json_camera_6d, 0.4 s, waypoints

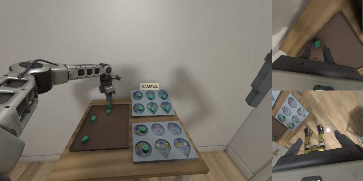R 258 27 153, 0 87 49, 90 22 -39, 110. L -170 68 652, 0 87 49, 56 40 -73, 37. Base. Camera 432, 0 -87 -49
{"right": {"position": [0.258, 0.027, 0.153], "rotation": [0.443, -0.438, 0.782, 0.896, 0.217, -0.386], "gripper": 0.110}, "left": {"position": [-0.170, 0.068, 0.652], "rotation": [0.831, -0.272, 0.485, 0.556, 0.404, -0.727], "gripper": 0.037}, "base": [0.000, 0.000, 0.000]}

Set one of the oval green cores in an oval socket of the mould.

{"right": {"position": [0.258, 0.027, 0.153], "rotation": [0.443, -0.438, 0.782, 0.896, 0.217, -0.386], "gripper": 0.110}, "left": {"position": [-0.170, 0.076, 0.657], "rotation": [0.835, -0.273, 0.478, 0.551, 0.410, -0.727], "gripper": 0.032}, "base": [0.000, 0.000, 0.000]}
